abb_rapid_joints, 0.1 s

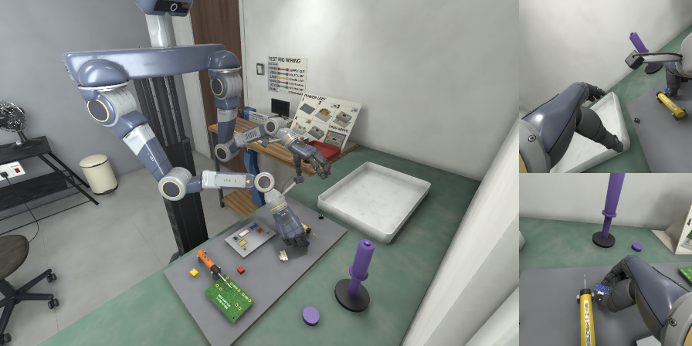R joints -34 35 -11 53 -29 -57 91, 586 109 28, 23 35 -91, 87 -49 3, 10, tips 15 26 125, 16 59 126, 6 44 71, -10 40 63, -21 39 56. L joints 9 -2 8 121 15 -59 -18, 482 269 170, 41 5 -91, -91 2 -41, 96, tips 15 12 123, 21 -106 124, 4 -106 125, -13 -107 122, -28 -104 102. Torso joints 654. Base. Camera 897 -364 631, -63 58 -52, 68 73 -2
T_ROB_R: MoveAbsJ [-33.7,35.1,-11.3,53.4,-29.1,-57.3,91.3], vmax, fine, tool0;
T_ROB_R: g_MoveTo 10.3;
T_ROB_R: Set_thumb [15.0,25.9,124.7];
T_ROB_R: Set_index [15.7,58.9,125.6];
T_ROB_R: Set_middle [6.3,43.6,71.0];
T_ROB_R: Set_ring [-9.9,39.7,62.7];
T_ROB_R: Set_little [-20.8,38.8,56.3];
T_ROB_L: MoveAbsJ [8.6,-2.4,8.0,120.5,15.1,-58.6,-18.5], vmax, fine, tool0;
T_ROB_L: g_MoveTo 96.0;
T_ROB_L: Set_thumb [15.0,12.0,123.1];
T_ROB_L: Set_index [21.1,-105.7,124.2];
T_ROB_L: Set_middle [4.0,-106.2,125.3];
T_ROB_L: Set_ring [-12.6,-106.9,121.5];
T_ROB_L: Set_little [-28.2,-104.4,102.2];
Set_torso [653.5];
Set_base [0.0,0.0,0.0];

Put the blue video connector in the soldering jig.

T_ROB_R: MoveAbsJ [-33.7,35.2,-11.3,52.7,-29.5,-57.0,91.8], vmax, fine, tool0;
T_ROB_R: g_MoveTo 0.0;
T_ROB_R: Set_thumb [16.0,34.6,123.4];
T_ROB_R: Set_index [16.5,53.1,124.0];
T_ROB_R: Set_middle [6.2,43.4,69.4];
T_ROB_R: Set_ring [-10.0,39.9,61.1];
T_ROB_R: Set_little [-21.1,39.1,55.6];
T_ROB_L: MoveAbsJ [8.6,-2.3,8.0,120.4,15.1,-58.7,-18.5], vmax, fine, tool0;
